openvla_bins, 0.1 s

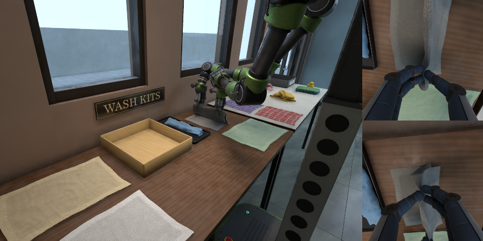R 125 -110 1354, -3 91 41, 65 -29 70, 0, tips 0 -8 145, 12 6 146, -12 7 146. L 245 -63 1260, -3 91 41, 65 -29 70, 0, tips 0 11 145, 12 -6 146, -12 -4 146. Base. Camera 546, 4 -91 -41

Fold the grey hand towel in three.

126 131 126 128 128 128 0 128 128 128 128 128 128 128 128 128 125 132 126 128 128 128 0 128 128 128 128 128 128 128 128 128 128 128 128
